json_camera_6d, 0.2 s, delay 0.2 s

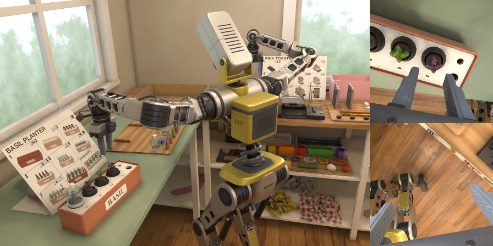R 361 -258 1762, 5 92 39, 81 -27 52, 110. L -302 101 1266, 5 93 37, 35 -37 86, 36. Base. Camera 1583, -6 -92 -39
{"right": {"position": [0.361, -0.258, 1.762], "rotation": [-0.581, -0.287, 0.762, 0.812, -0.267, 0.519], "gripper": 0.110}, "left": {"position": [-0.302, 0.101, 1.266], "rotation": [-0.935, -0.085, 0.344, 0.350, -0.369, 0.861], "gripper": 0.036}, "base": [0.000, 0.000, 0.000]}

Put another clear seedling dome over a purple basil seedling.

{"right": {"position": [0.361, -0.258, 1.762], "rotation": [-0.581, -0.287, 0.762, 0.812, -0.266, 0.519], "gripper": 0.110}, "left": {"position": [-0.261, 0.078, 1.359], "rotation": [-0.949, -0.071, 0.308, 0.312, -0.378, 0.872], "gripper": 0.036}, "base": [0.000, 0.000, 0.000]}
